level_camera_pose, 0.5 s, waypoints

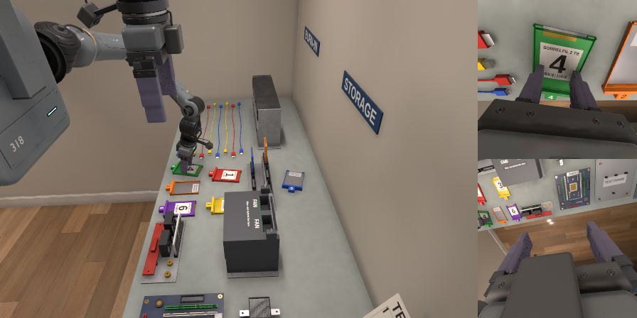R -136 208 470, 0 100 0, 1 0 -100, 94. L -262 782 1063, -22 97 5, -23 0 -97, 44. Base. Camera 806, -2 58 82, 100 4 0
R466552368500600500501500400094 L434696516478597505477500403044 B500500500

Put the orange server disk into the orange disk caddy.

L440686516493600505479503402081
